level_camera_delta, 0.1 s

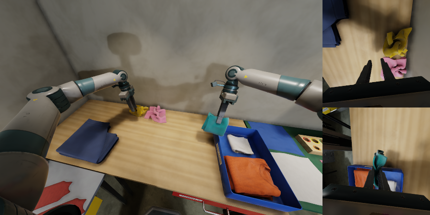R 328 460 418, -14 93 -35, 33 37 87, 13. L -207 537 613, 17 98 -3, 17 0 99, 34. Base. Camera 679, 0 65 76, 100 0 0

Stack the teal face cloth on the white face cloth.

R525498496500477500496 L500500500 B500500500
